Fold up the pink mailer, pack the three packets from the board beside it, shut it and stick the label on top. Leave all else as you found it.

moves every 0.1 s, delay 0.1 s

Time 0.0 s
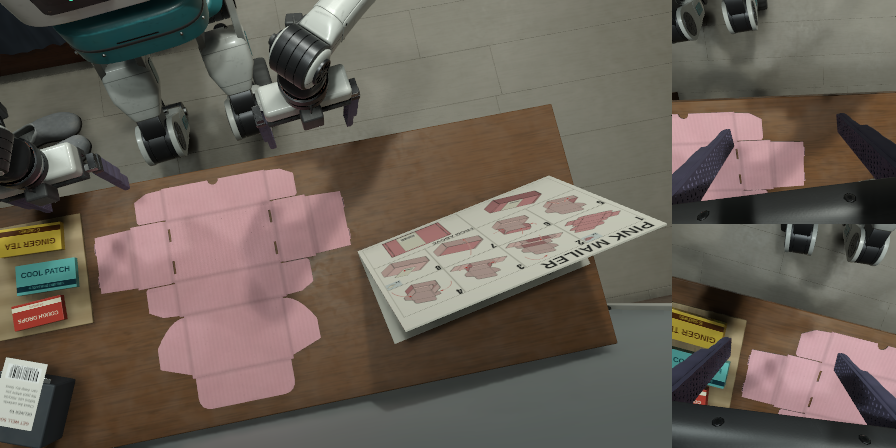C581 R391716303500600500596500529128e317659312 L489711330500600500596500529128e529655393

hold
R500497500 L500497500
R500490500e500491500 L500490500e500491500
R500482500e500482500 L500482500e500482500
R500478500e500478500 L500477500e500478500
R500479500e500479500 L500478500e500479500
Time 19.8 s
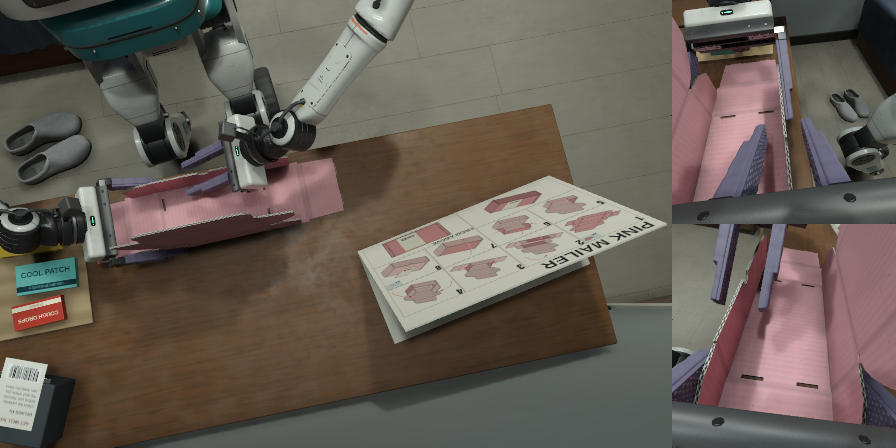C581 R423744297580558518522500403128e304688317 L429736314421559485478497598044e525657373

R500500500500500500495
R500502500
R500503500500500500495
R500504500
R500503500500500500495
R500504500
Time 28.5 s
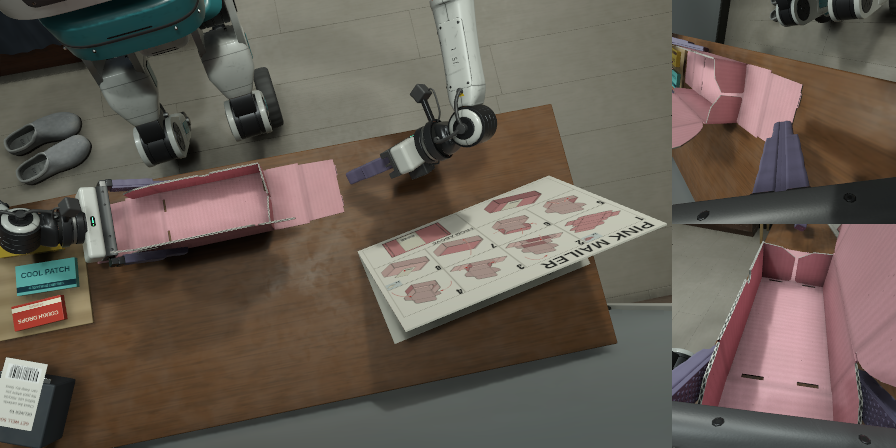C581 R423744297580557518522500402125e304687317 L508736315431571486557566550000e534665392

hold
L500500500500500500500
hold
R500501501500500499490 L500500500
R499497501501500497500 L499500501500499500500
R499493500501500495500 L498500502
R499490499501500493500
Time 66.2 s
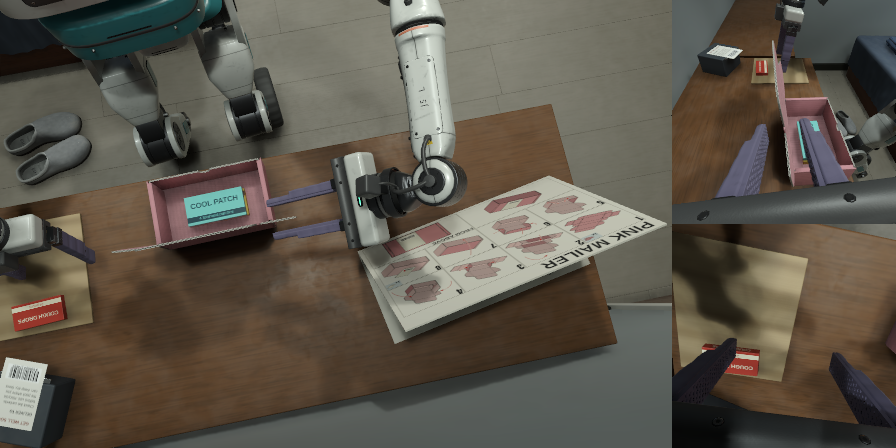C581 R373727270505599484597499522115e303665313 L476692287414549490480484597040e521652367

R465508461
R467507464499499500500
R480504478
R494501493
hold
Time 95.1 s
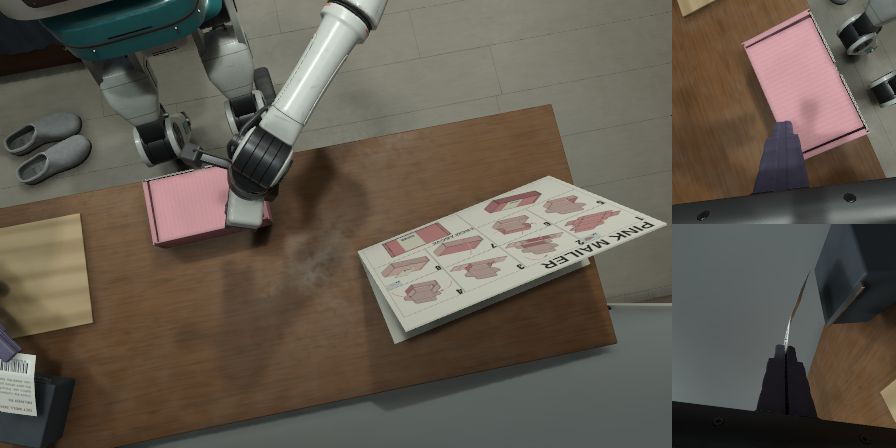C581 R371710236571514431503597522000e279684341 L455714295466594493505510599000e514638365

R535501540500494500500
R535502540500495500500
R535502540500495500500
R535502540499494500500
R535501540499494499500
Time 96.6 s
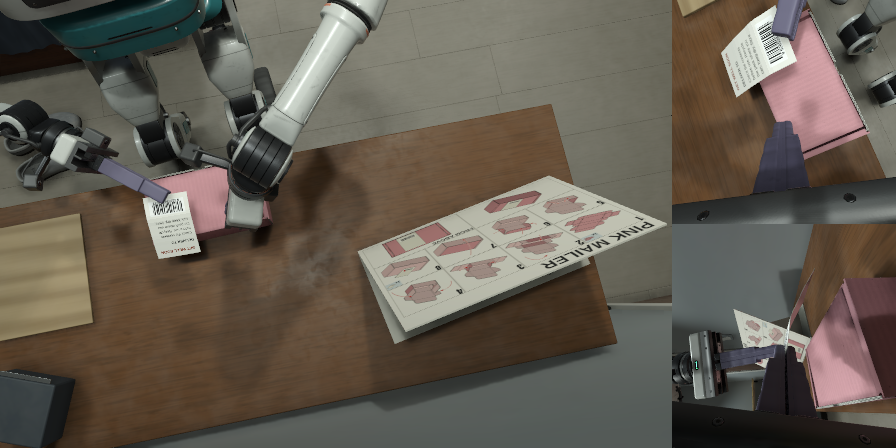C581 R429713302588514455496598522000e297718348 L455714295466594493505510599000e514638365

R520501523
hold
hold
hold
R500500500
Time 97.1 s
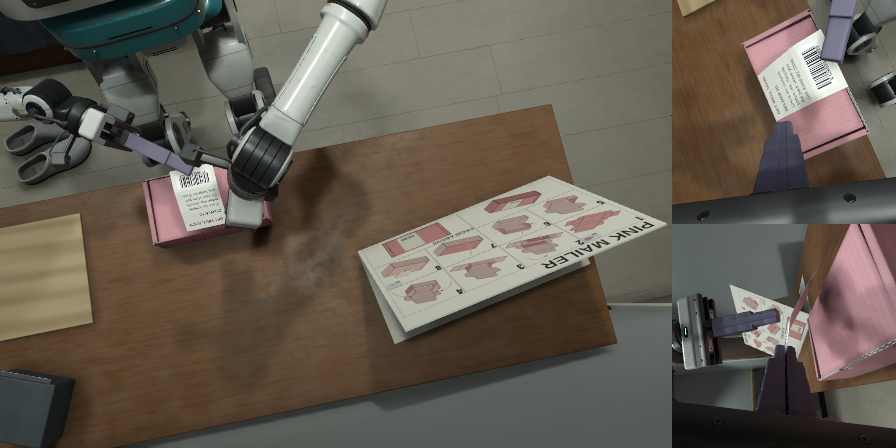C581 R438713313590514458495598522000e306725349 L455714295466594493505510599000e514638365

hold
R500505500500499500500 L493504499
R500513500 L480512497e488498488
R499519500 L470517495500499500500e483500482
R499520502 L467518494
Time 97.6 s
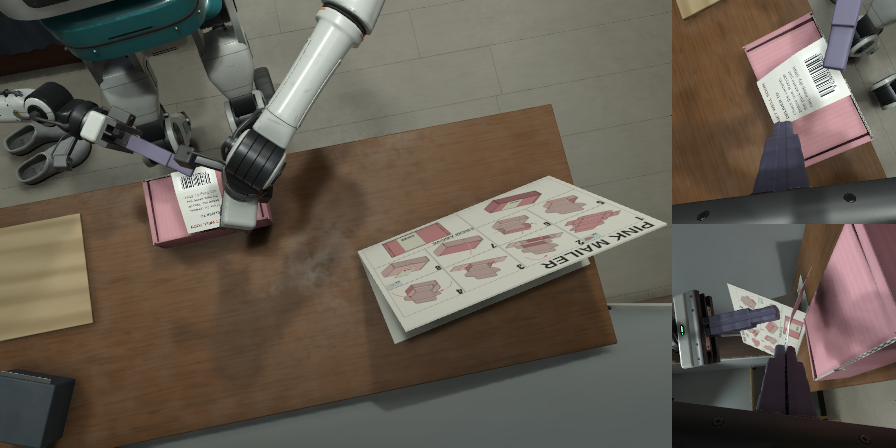C581 R438716313590514459495598521000e305725350 L451716294466594493505509599000e512638362

R499520504 L473519495
R498520506 L484518496500500500500
R498514506 L492516498
R499507503 L497513500
L500511500
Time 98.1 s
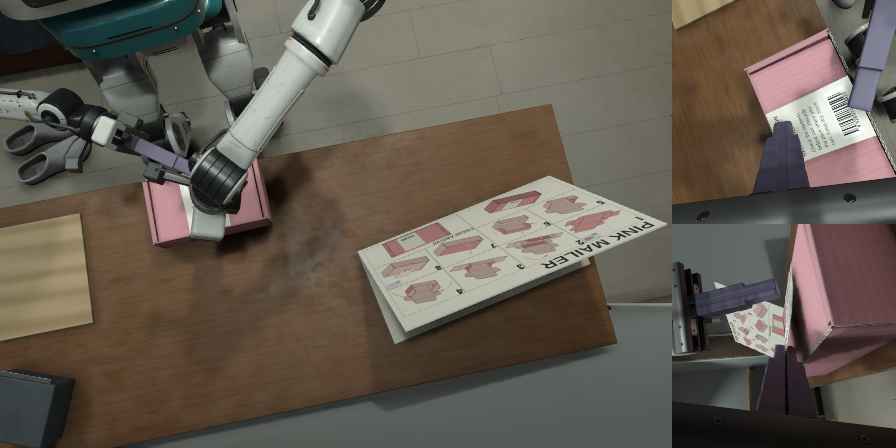C581 R437726315590514459495598522000e303727358 L439726292467594493504509600000e505642355

L501508500
L500507500
hold
R500499500501499500512
R500497500
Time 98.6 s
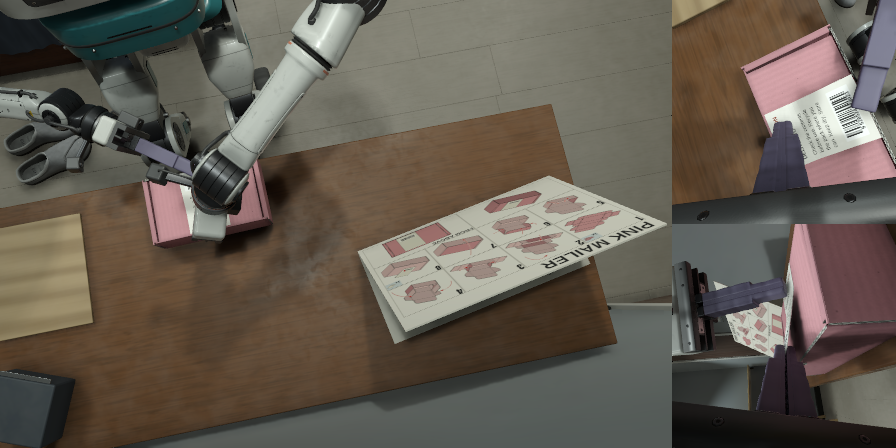C581 R437726315590514459495598521000e303727358 L439728292466594492504510599000e505643354

R501496500500500500516
R500495500
R500496500500500500505
hold
R499500502
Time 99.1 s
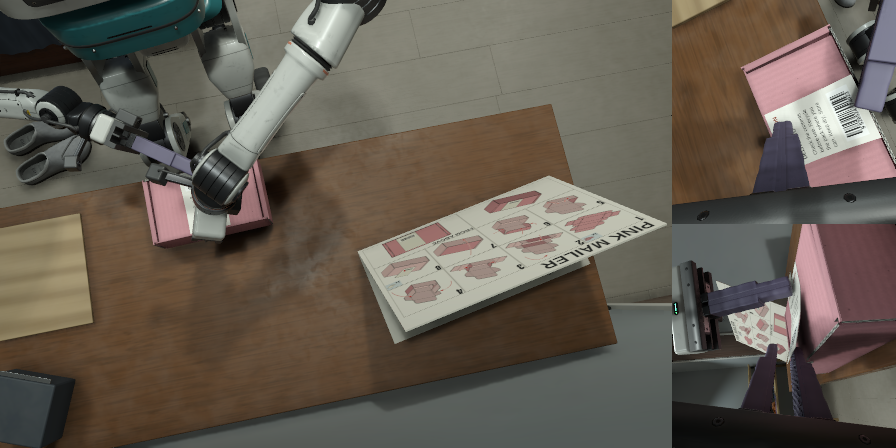C581 R437724315590514459495597522017e303726357 L439728292467594492504510599000e505643354

R498499509
R497498513
R497498514
R487495511500497500500 L500503501
R471491506500492498500 L499496504
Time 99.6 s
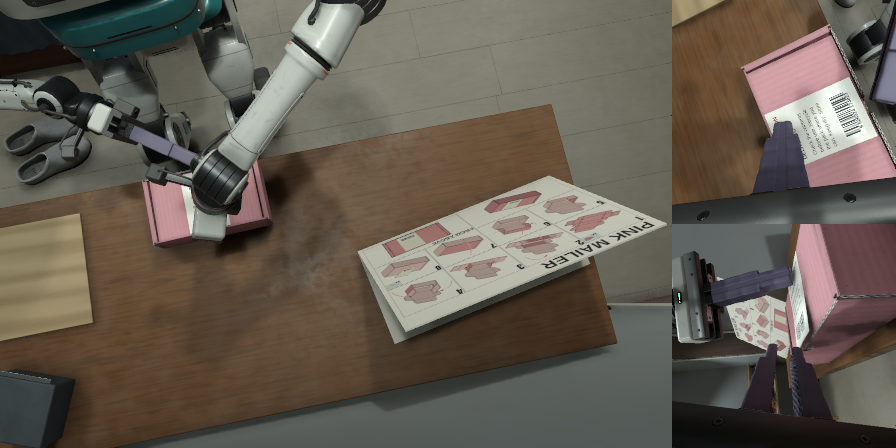C581 R436723321590514459495597522017e302727361 L439728292467594492504510599000e505643354

R461490498501488497500 L497493514
R459491492501487497500 L494494526
R460493486500488497500 L495501525e506489510
R460495483500488497500 L498506512
R460495482501488497540 L499508502
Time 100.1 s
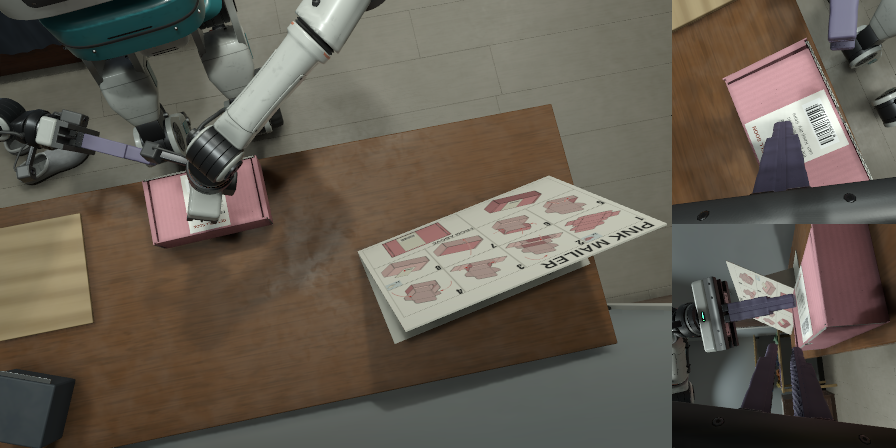C581 R416719319597510478495597522017e280700354 L437727301467594492504510599000e507639358

R460495482501488497540 L500507500
R459496482500488497540 L500505500
R459497482500488497540
R469498486501490497534 L500501501
R486500493 L499495503
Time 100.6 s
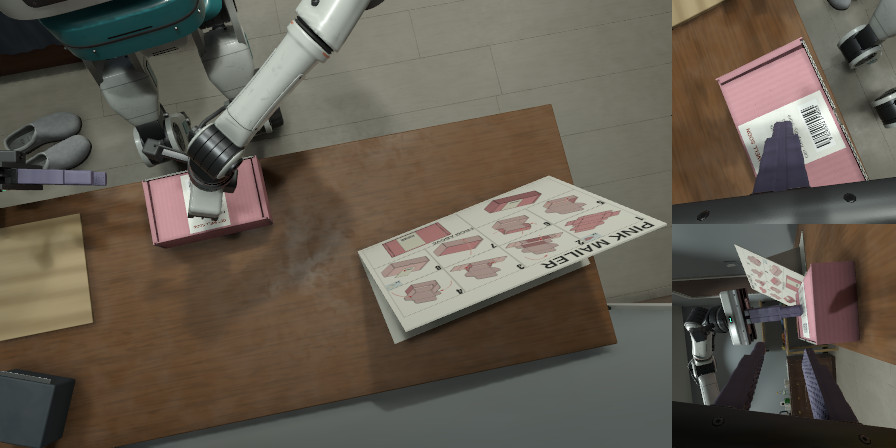C581 R393716309600505501495598521057e273680351 L437729301467594492504510599000e507639358

L497492512
L495493524
L495500525
L497506512
L499508503
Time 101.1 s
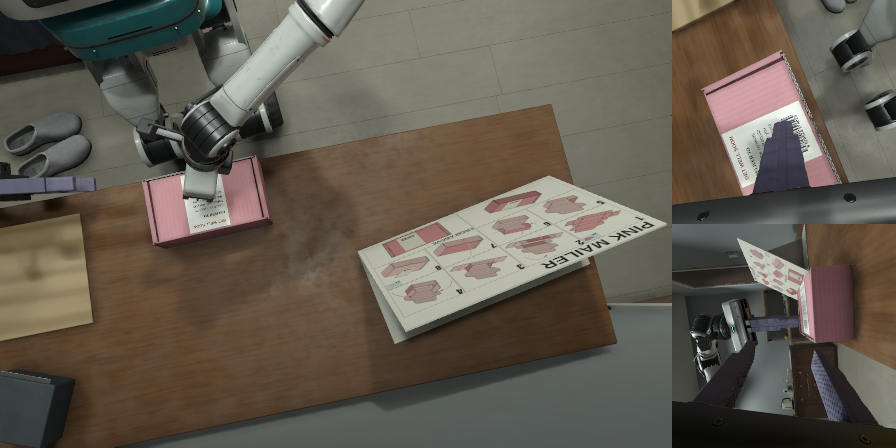C581 R390716307600504505495597522070e274680351 L435727309467594492504510599000e509636361

L500508500
L500506500
hold
hold
R500500500
hold
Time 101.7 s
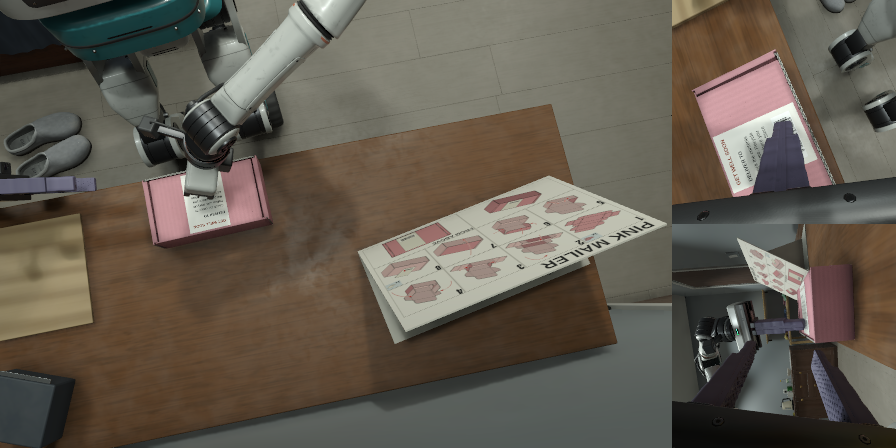C581 R390716308600504505495597522070e274680351 L435729310467594492504509599000e510637361

hold
L504484501
L510467502500500500540e507485516
L522466505500500500540
L534477510500500500540
L540484511500500500540
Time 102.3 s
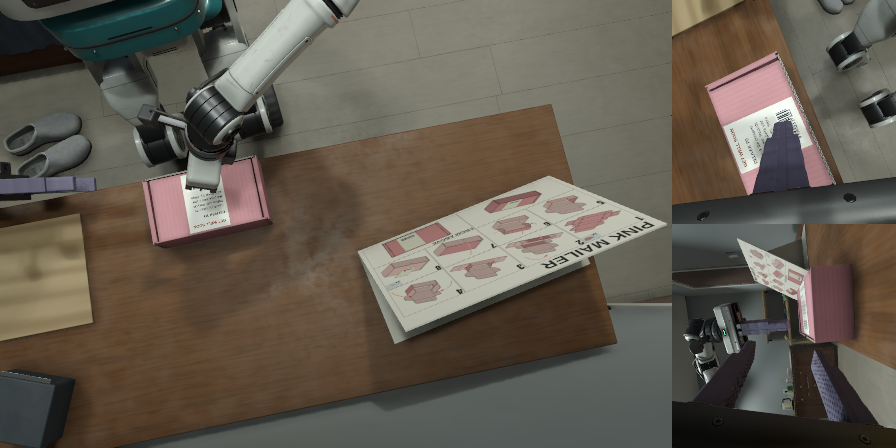C581 R389716308600504505495597522070e274680351 L440719311467594492504510599000e513633367

L541487512501500500540
L542488512501500500540e520504531
L542488512500500500531
L542488512
L542488512
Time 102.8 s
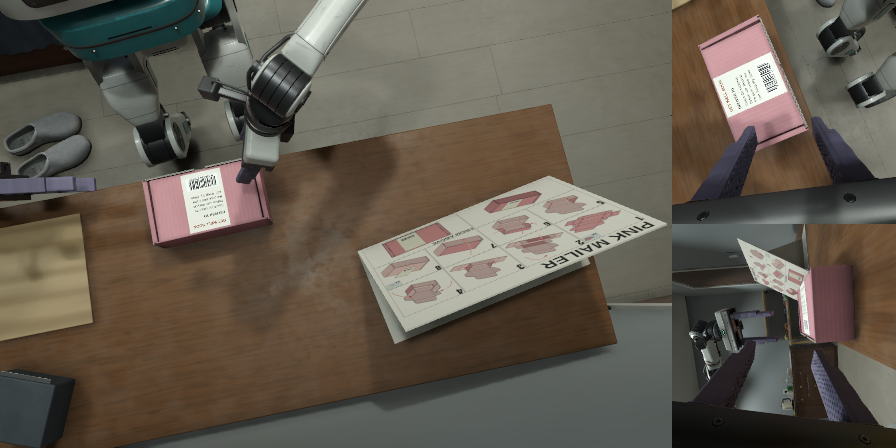C581 R390716307600504505495597522070e274680351 L463711318466594492504510599071e526636386

L542488511
L540489510501500499500e508506523
L525493507e503501513
hold
hold
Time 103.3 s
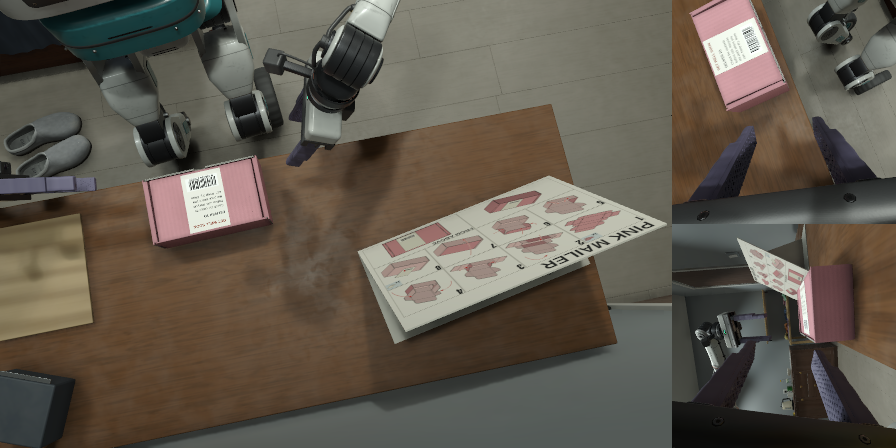C581 R390716308600504505495597522070e274680351 L483705323466594492504510599071e532640399

hold
hold
hold
hold
hold
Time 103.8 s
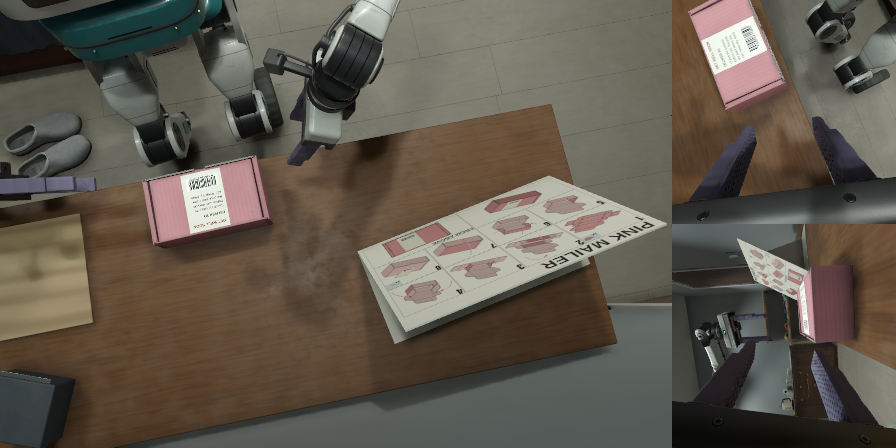C581 R390716308600504505495597522070e274680351 L483705323467594493504509600071e532640399

hold
hold
hold
hold
hold
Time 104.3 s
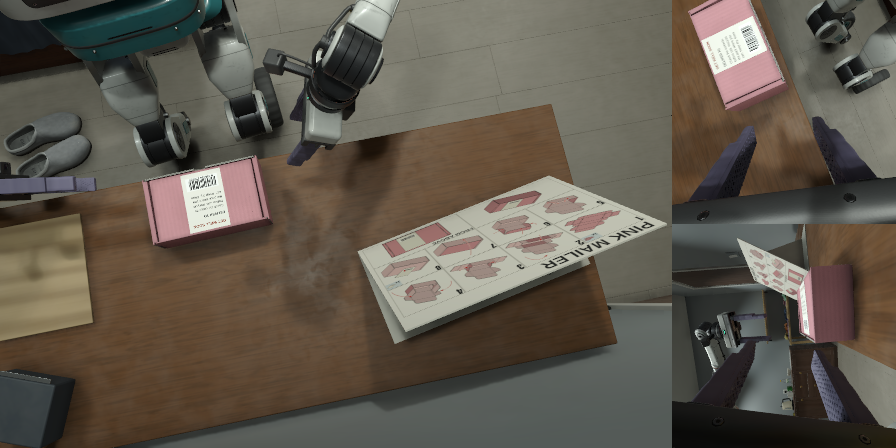C581 R390716307600504505495597522070e274680351 L483705323467594493504509600071e532640399

done
